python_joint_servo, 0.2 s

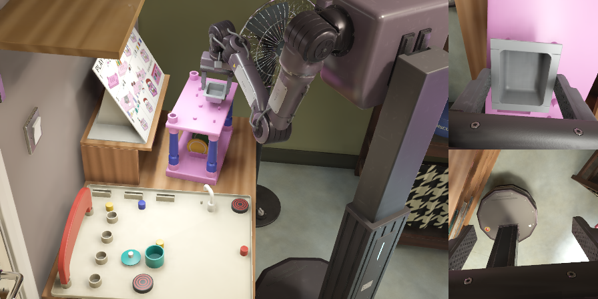R joints 121 44 -112 120 -79 19 164, 410 -170 1220, 0 0 -100, 0 -100 0, 110. L joints 7 6 -8 107 18 -110 131, 480 219 1056, 7 0 -100, 65 76 5, 71. Torso joints 935. Base. Camera -754 1027 1995, 64 -45 -63, -53 -85 7
right.servo_j([2.106, 0.775, -1.954, 2.102, -1.384, 0.323, 2.856])
right.gripper.move(0.110)
left.servo_j([0.126, 0.099, -0.137, 1.865, 0.306, -1.921, 2.282])
left.gripper.move(0.071)
torso.move(0.935)
base.move(0.000, 0.000, 0.000)

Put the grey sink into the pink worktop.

right.servo_j([2.106, 0.776, -1.953, 2.104, -1.384, 0.323, 2.857])
left.servo_j([0.255, 0.054, -0.195, 1.692, 0.297, -1.911, 2.299])
left.gripper.move(0.065)
